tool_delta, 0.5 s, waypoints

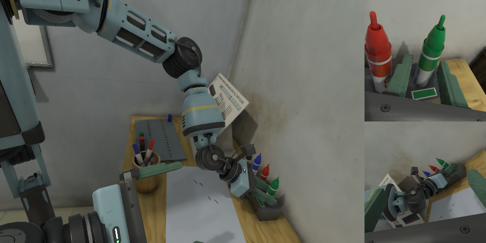R 29 259 196, 85 10 52, 34 65 -68, 110. L 302 432 385, 90 39 -20, -22 0 -98, 34. Base. Camera 503, 5 49 87, 99 -11 0

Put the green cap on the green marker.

R500500500 L500499475500500501501 B500500500
